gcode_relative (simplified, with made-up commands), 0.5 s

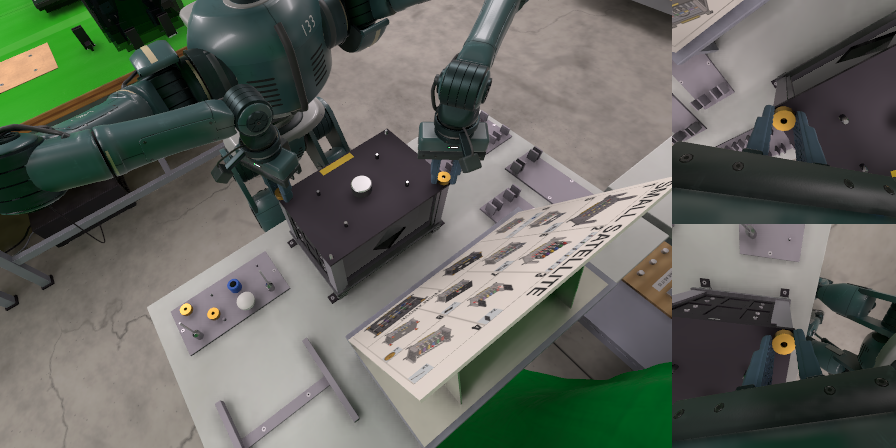R 270 -142 193, -1 1 -100, -94 -34 0, 24. L 448 126 193, 0 0 -100, -68 -73 0, 24. Base. Camera 731 -254 763, -49 23 -84, 57 81 -11

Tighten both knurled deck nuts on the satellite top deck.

T1 G91 G1 X-0.7 Y0.8 Z0.5 A-0.2 B-0.1 C-56.7 S0.3
T2 G91 G1 X-0.1 Y0.0 Z-0.2 A-0.1 B-0.1 C-56.7 S0.2
